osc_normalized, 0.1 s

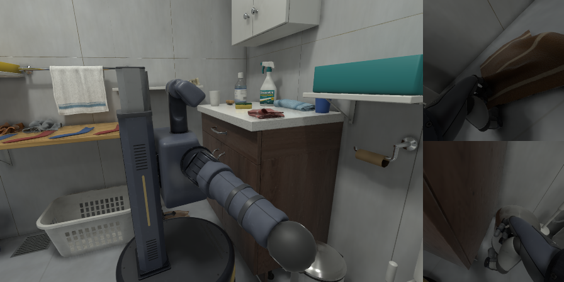R 365 -227 332, 4 50 -87, 100 -8 0, 16, tips 17 25 107, 17 68 108, 7 44 74, -10 40 66, -22 39 59. L 21 554 -4, 0 5 -100, -22 -97 -5, 17, tips 17 -25 106, 17 -69 106, 6 -44 72, -10 -40 63, -21 -39 57. Base. Camera -162 -812 1000, 38 89 -26, 91 -41 -3

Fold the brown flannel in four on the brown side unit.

[0.000, 0.000, 0.000, 0.000, 0.000, 0.000, 0.66, 0.000, 0.000, 0.000, 0.000, 0.000, 0.000, 0.000, 0.000, 0.000, 0.000, 0.000, 0.000, 0.000, 0.000, 0.000, 0.003, 0.012, 0.002, 0.000, 0.000, 0.000, 0.83, 0.006, -0.019, -0.005, 0.004, 0.018, 0.000, 0.000, 0.000, -0.008, 0.000, 0.003, -0.008, 0.003, 0.006, -0.008, 0.000, 0.000, 0.000]
